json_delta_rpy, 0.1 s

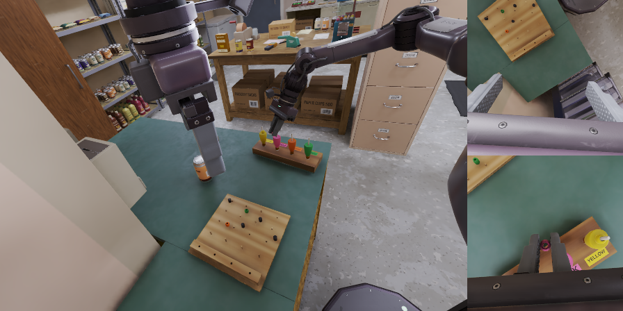R 543 -417 169, 35 37 -86, 73 -68 0, 14. L 504 86 513, 0 0 -100, -71 71 0, 110. Base. Camera 348 277 677, 38 -66 -64, -91 -37 -17

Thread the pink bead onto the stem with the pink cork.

{"right": {"position": {"x": -6.4, "y": -15.8, "z": 4.3}, "rotation": {"roll": 0.0, "pitch": 0.0, "yaw": 1.7}, "grip": 0.00}}
